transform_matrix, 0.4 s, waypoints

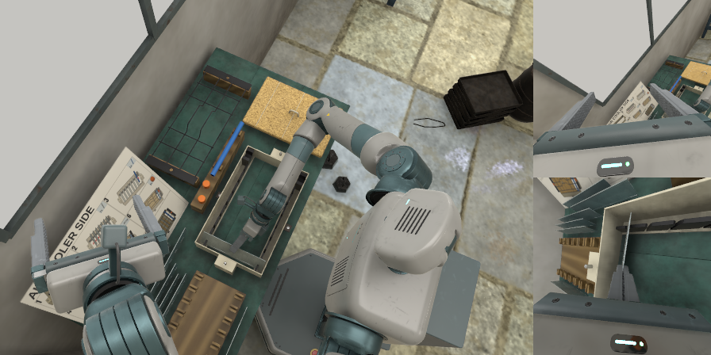R 426 10 30, 26 59 -76, -3 -78 -62, 1. L 576 199 847, 66 -44 -61, -69 -68 -24, 128. Base. Camera 308 267 1460, 8 -36 -93, -92 -39 7
right matrix: 0.966 -0.028 0.257 0.426 -0.181 -0.785 0.593 0.010 0.185 -0.619 -0.763 0.030; gripper: 0.001
left matrix: 0.312 -0.688 0.655 0.576 -0.583 -0.683 -0.440 0.199 0.751 -0.245 -0.614 0.847; gripper: 0.128
base: 0.000 0.000 0.000

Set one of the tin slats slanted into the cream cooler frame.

right matrix: 0.966 -0.026 0.258 0.426 -0.180 -0.785 0.593 0.012 0.187 -0.619 -0.763 0.029; gripper: 0.000
left matrix: 0.312 -0.688 0.655 0.576 -0.582 -0.683 -0.441 0.199 0.751 -0.244 -0.613 0.847
